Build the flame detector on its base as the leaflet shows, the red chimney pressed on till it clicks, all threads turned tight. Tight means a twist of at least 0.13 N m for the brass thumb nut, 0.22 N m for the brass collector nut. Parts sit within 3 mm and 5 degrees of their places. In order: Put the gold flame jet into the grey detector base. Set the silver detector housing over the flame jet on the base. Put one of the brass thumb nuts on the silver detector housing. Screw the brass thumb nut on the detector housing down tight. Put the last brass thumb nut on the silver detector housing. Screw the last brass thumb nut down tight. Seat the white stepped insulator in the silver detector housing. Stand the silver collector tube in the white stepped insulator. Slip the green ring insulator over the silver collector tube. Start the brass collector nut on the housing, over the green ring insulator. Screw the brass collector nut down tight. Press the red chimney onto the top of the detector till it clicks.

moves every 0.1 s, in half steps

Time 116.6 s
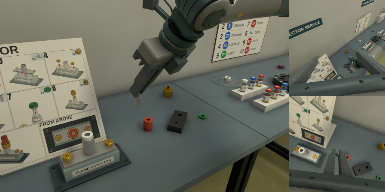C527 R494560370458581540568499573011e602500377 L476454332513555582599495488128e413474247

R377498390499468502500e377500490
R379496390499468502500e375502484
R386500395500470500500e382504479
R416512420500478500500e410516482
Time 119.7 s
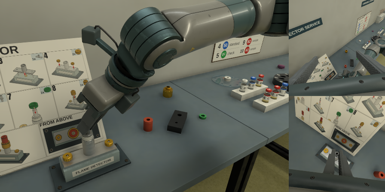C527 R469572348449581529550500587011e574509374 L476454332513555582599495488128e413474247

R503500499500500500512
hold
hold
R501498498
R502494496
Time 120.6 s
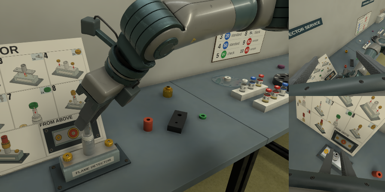C527 R469566348449581529550500587023e574504374 L476454332513555582599494488128e413473247

R554406535500514500500
R584436560500520500500
R610488575500526500500
R618524584500528500526e611520517
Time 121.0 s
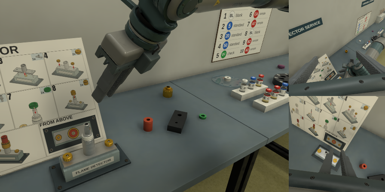C527 R480554356452581534558500581023e586497376 L476454331513555582599494488128e413474247

R620548585501528498500e612532514
R621556584501528498500e613532507
R619558583501528498500
R619556583500528500500
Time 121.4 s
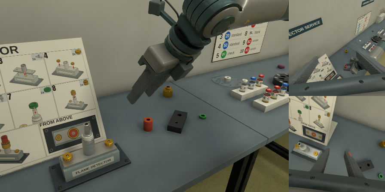C527 R501563371459581541571500570049e606502377 L476454332513555582599494488128e413474247

R620556581500528500500e611536490
R622556582500530500500e608532484
R620556581501530498500e602530481
R619556583501530498500e600526478
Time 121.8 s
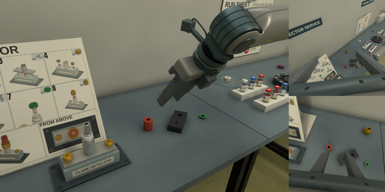C527 R522573386466581548582501557049e626508375 L477454332513555582599495488128e413474247

R619558583501528498500
R619556583500528500500
R618556577500528500500
R609554573500526500500e569518471
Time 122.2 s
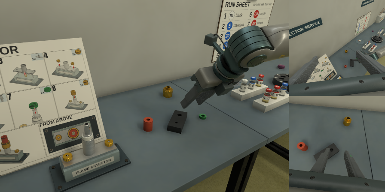C527 R542583400475582552590501543049e642513370 L477454332513555582599495488128e413474247

R580550553501520498500
R549546532501512498500
R519530510
R508514502
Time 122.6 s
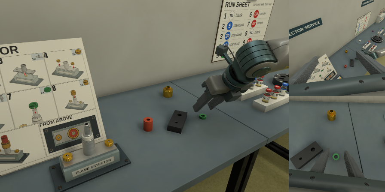C527 R553592408480582554594500534049e648515367 L477454332513555582599495488128e413474247

hold
hold
hold
hold
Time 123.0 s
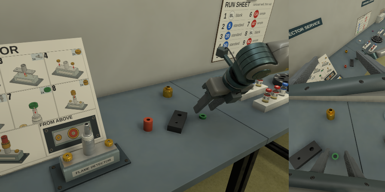C527 R553592408480582554594500534049e649516367 L477454332513555582599495488128e413474247

hold
R496496498
R496496495
hold
hold
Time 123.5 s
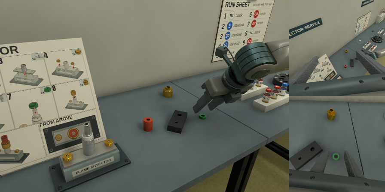C527 R553592407480582554594500534049e648516367 L477454332513555582599495488128e413474247

hold
R499508497
R498520495
R498528495
R500526496
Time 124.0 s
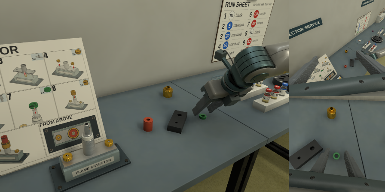C527 R552595407480582554594500534049e647517367 L477454332513555582599495488128e413474247

R500516496
R502506496500500500460
R499500497500500500460
R501498498500500500468
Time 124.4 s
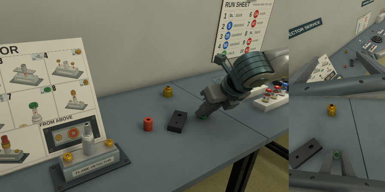C527 R552597407480582554594500534023e647518367 L477454332513555582599495488128e413474247

hold
R499496497
R499480497
R493460492500498500500
R466440475500492500500e483472511
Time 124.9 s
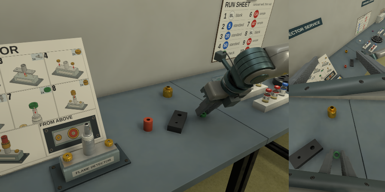C527 R552594406480582554594500535023e648517367 L477454332513555582599495488128e413474247

R435430452500484500500
R403434431500478500500
R384444419500474500500e413482533
R376454413500472500500e401486534
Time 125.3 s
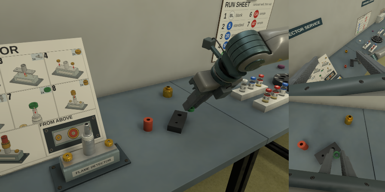C527 R536584396473582551589500546023e639513371 L476454332513555582599495488128e413474247

R375456412500470500500e396484531
R376456410500470500500e393484528
R377454411500470500500e387484522
R376456410500470500500e384480518
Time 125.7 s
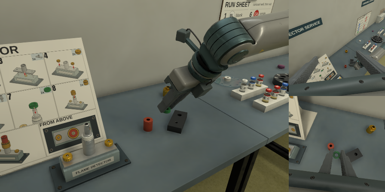C527 R514576381465582546579500561023e620510376 L476454332513555582599495488128e413474247

R376456410500470500500e383478513
R375458410500470500500e379480507
R377454411499470502500e379478498
R378456409499470502500e379478493
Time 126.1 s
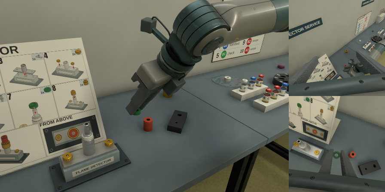C527 R493569366458582539567500574023e599506378 L476454332513555582599495488128e413474247

R378454409499470502500e385474487
R382456411499470502500e386472481
R390464417500472500500
R417484439500480500500
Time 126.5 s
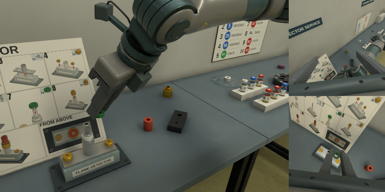C527 R473563351452582531553500585023e580501375 L476454332513555582599494488128e414474247

R448506461499488502500
R478518482501494503500
hold
hold
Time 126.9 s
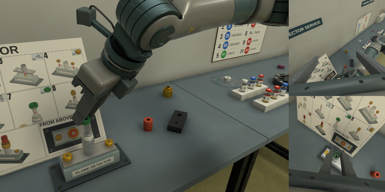C527 R468565348450582529550500587023e573503373 L476454332513555582599494488128e414474247

hold
hold
hold
hold
R504498500
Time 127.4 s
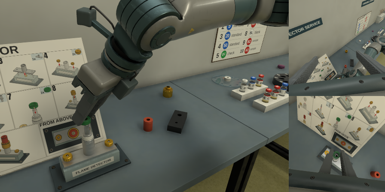C527 R468565348450582529550500587023e573503373 L476454332513555582599494488128e414474247

hold
R504498500
hold
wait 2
R503500499
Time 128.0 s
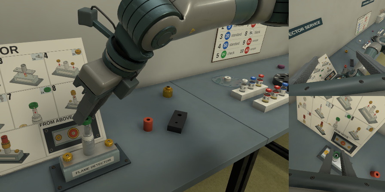C527 R468565348450582529550500587023e574503373 L476454332513555582599494488128e414474247

R503502499
R504508497
R504514497
R503520499
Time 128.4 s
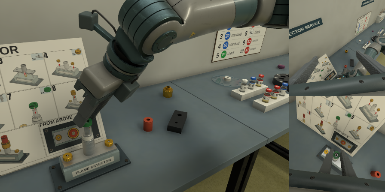C527 R468566348450582529550500587023e574504374 L476454332513555582599494488128e414474247

R503524499
R503526499
R501526498
R501522498
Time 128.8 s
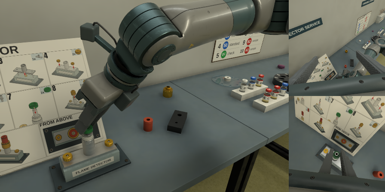C527 R468571348450582529550500587023e574508374 L476454332513555582599494488128e414474247

R501516498
hold
hold
R503502499498500499500
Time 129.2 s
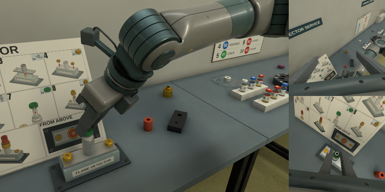C527 R468573348450581529550500587023e573509374 L476454331513555582599495488128e414474247

hold
hold
R503502499500500500513
hold
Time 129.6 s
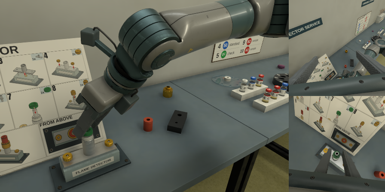C527 R468573348450582529550500587036e574509374 L476454332513555582599494488128e414474247

hold
hold
R504494497
R503480499
R504458502
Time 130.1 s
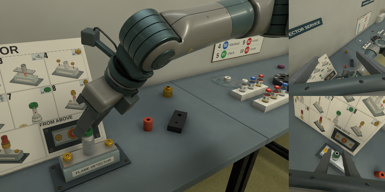C527 R469572348450582529550500587036e574509374 L476454332513555582599494488128e414474247

R508426511499492497500e521444504
R518406525498484495500
R532414551496470491500
R547444570493460487526
